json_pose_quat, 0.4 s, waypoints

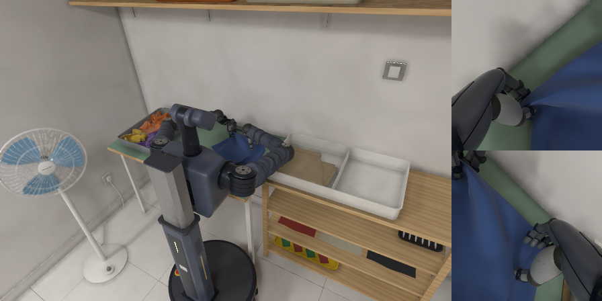R 633 38 800, 2 0 -100, 99 12 2, 48, tips 15 18 124, 21 80 125, 4 81 125, -13 85 122, -28 88 109. L 689 228 801, -1 -4 -100, -100 7 0, 4, tips 17 -37 124, 21 -57 126, 4 -55 126, -13 -51 122, -27 -51 109. Base. Camera -640 -687 1880, 64 48 -60, 54 -84 -9
{"right": {"position": [0.633, 0.038, 0.800], "rotation": [0.007, 0.662, 0.749, 0.008], "gripper": 0.048, "thumb": [0.015, 0.018, 0.124], "index": [0.021, 0.080, 0.125], "middle": [0.004, 0.081, 0.125], "ring": [-0.013, 0.085, 0.122], "little": [-0.028, 0.088, 0.109]}, "left": {"position": [0.689, 0.228, 0.801], "rotation": [0.015, 0.681, -0.732, 0.011], "gripper": 0.004, "thumb": [0.017, -0.037, 0.124], "index": [0.021, -0.057, 0.126], "middle": [0.004, -0.055, 0.126], "ring": [-0.013, -0.051, 0.122], "little": [-0.027, -0.051, 0.109]}, "base": [0.000, 0.000, 0.000]}

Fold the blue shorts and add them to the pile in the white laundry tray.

{"right": {"position": [0.627, 0.038, 0.802], "gripper": 0.065, "thumb": [0.015, 0.007, 0.124], "index": [0.021, 0.087, 0.125], "middle": [0.004, 0.087, 0.125], "ring": [-0.013, 0.088, 0.122], "little": [-0.028, 0.089, 0.109]}, "left": {"position": [0.690, 0.228, 0.801], "gripper": 0.000, "thumb": [0.017, -0.052, 0.119], "index": [0.021, -0.046, 0.122], "middle": [0.004, -0.051, 0.123], "ring": [-0.013, -0.050, 0.121]}}
